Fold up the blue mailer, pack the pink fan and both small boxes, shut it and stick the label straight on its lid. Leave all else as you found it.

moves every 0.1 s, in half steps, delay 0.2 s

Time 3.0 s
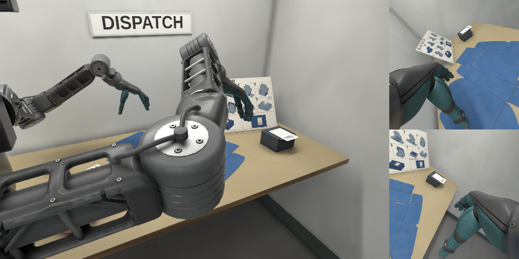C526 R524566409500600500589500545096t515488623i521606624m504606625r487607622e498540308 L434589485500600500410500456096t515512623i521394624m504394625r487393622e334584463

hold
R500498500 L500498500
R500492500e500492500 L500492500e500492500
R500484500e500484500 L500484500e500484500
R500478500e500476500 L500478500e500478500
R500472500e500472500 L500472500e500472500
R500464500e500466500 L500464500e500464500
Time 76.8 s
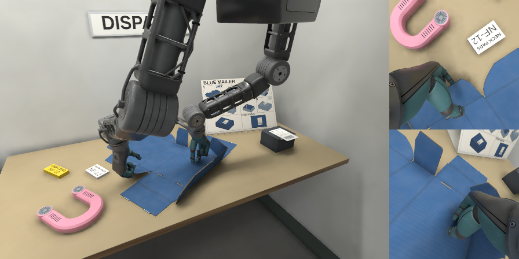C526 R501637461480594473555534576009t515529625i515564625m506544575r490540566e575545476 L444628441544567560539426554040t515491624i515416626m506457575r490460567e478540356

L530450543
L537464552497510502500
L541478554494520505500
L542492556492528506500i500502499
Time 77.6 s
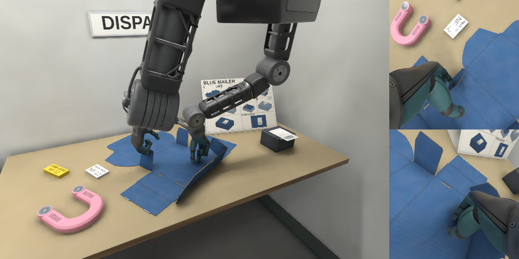C526 R501637461480594473555534576009t515529625i515564625m506544575r490540566e575545476 L459618460552574542558433547040t515491624i515416625m506457575r490460567e477541368

L530546533494534512500
L521540521494528509500
L512528513498518507500i501501501
L505516504498508504500
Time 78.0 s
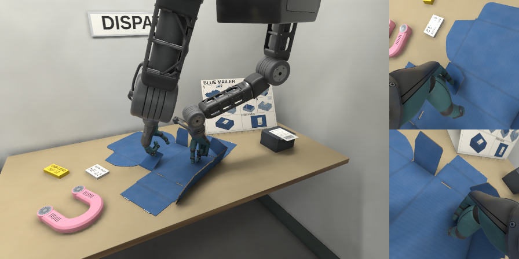C526 R501637461480594473555534576009t515529625i515564625m506544575r490540566e575545476 L466628467555580524574440532039t515491624i515416625m506457575r490460567e477541380

hold
L500500500500500500500i500499500
hold
Li499499500
Ri498522502 L499500498
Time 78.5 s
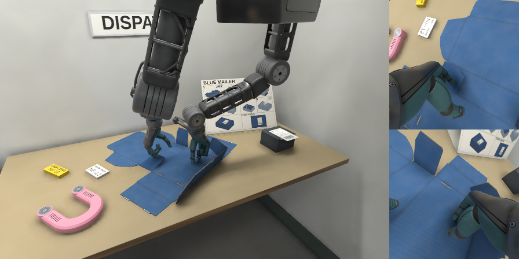C526 R501637461480594473555534576009t515529625i515564625m506544575r490540566e575545476 L467629467554581522575441531039t515491624i515416625m506457575r490460567e477541381

L500502500
Li500499500
hold
hold
L500494500500510503500t500495500i500504500
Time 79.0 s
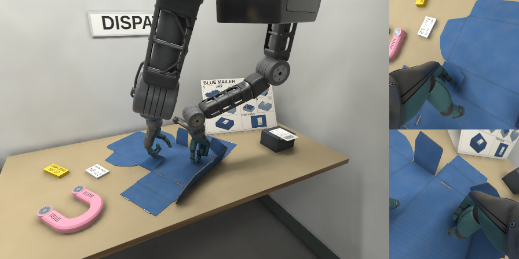C526 R500637461480594473555534576009t515529625i515564625m506544575r490540566e575545476 L467629467554581522575441531039t515491624i515416626m506457575r490460567e477541381

L498488497499518506500
L496482495499526506500t500495500i500505500
L495478494499534508500t500496500i500504500
L495474494499536508500t500496500i501505500m500500499r500500499
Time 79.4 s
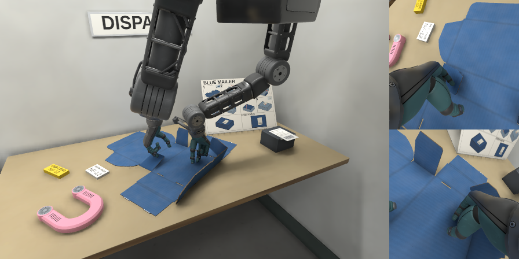C526 R500637461480594473555534576009t515529625i515564625m506544575r490540566e575545476 L466627466554583516580444522033t515486624i515420626m506457575r490460567e476540380

L497476492499536508500t501486498i502515498m500500497r500500497
L495478494500536510500t502476495i503524494
L492478493500536510500t500503500i499496500m500500501r500500501e472488483
L488478494503536510500t499511502
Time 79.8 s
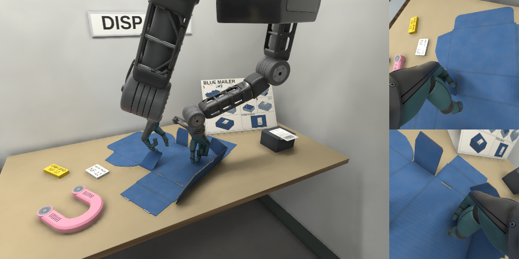C526 R500637461480594473555534576009t515529625i515564625m506544575r490540566e575545476 L465621464549587499587451496005t516468622i517440622m506457572r490460564e472539377

L488480494503536510500
L488482494504536509500
Ri498521502 L486482495506536511500i500499500
L485484494506536511500
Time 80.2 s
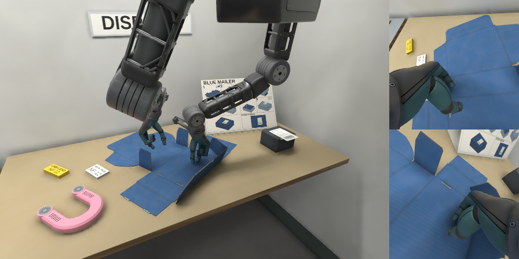C526 R500637461480594473555534576009t515529625i515564625m506544575r490540566e575545476 L462617463540591490586459470028t515483624i515423625m506457574r490460566e466537373

L485486494507534510500
L482486493507534510500
L484484492507536510500
Ri499521502 L485484494507536510500e469480476
